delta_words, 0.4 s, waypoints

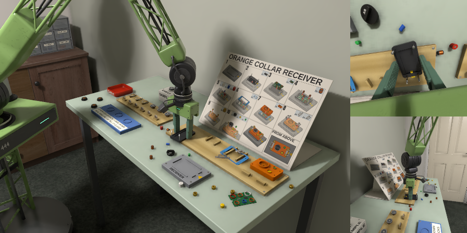R 22 573 968, 0 100 0, -71 0 70, 51. Camera 1410, -1 46 89, 100 1 0

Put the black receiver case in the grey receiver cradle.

R up 8 near 2 tipaway 0 close 10
